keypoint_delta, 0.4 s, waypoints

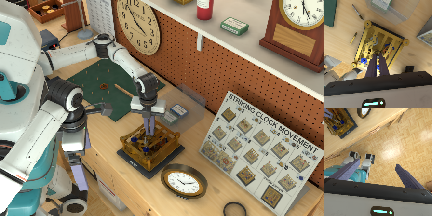R -222 788 582, 0 100 0, 10 0 -100, 128. L -63 1071 954, 0 100 0, 98 0 -20, 8. Base. Camera 1199, -1 70 71, 100 1 0

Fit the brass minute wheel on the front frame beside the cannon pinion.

R500500500 L500510500492500502508500498 B500500500
